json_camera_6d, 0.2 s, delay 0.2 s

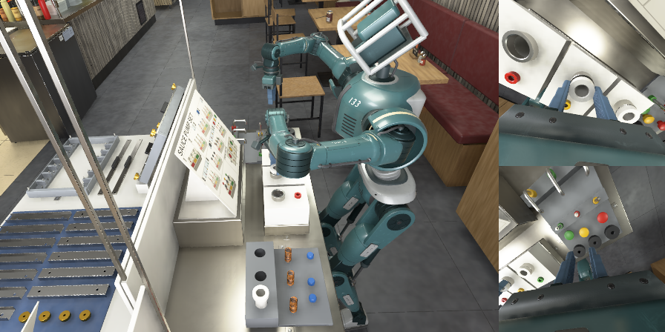R 98 -290 1432, 6 79 61, 35 -59 73, 27. L 99 6 1206, 6 79 61, -35 -55 76, 43. Base. Camera 913, -6 -79 -61
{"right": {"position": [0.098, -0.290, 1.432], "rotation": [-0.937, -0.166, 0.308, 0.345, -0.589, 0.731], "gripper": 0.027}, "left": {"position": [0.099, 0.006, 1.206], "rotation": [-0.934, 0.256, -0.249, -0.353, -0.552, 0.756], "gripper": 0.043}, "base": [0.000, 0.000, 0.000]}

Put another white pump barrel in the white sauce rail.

{"right": {"position": [0.098, -0.290, 1.432], "rotation": [-0.937, -0.166, 0.308, 0.345, -0.589, 0.731], "gripper": 0.027}, "left": {"position": [0.099, 0.011, 1.211], "rotation": [-0.934, 0.257, -0.248, -0.352, -0.554, 0.755], "gripper": 0.033}, "base": [0.000, 0.000, 0.000]}
